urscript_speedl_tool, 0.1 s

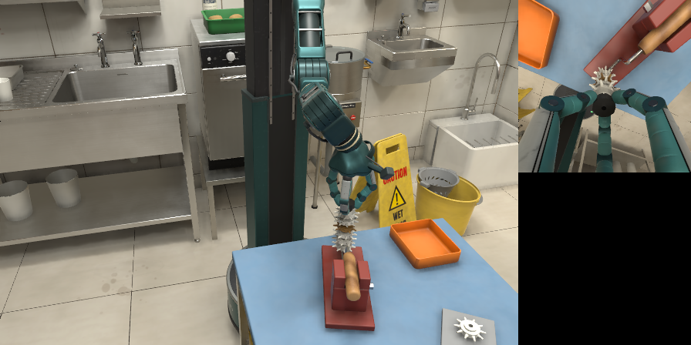R 189 562 817, 0 100 0, -99 0 -17, 24, tips 0 -21 152, 18 10 152, -17 10 152. Base. Camera 1591, -1 50 86, 100 2 0

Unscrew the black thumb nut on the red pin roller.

speedl(in_tool([0.002, 0.003, 0.003, 0.00, -0.04, -0.72]), a=5)
rq_move(238)
set_thumb([0.000, 0.000, 0.000])
set_index([0.000, 0.000, 0.000])
set_middle([0.000, 0.000, 0.000])
set_base([0.000, 0.000, 0.00])
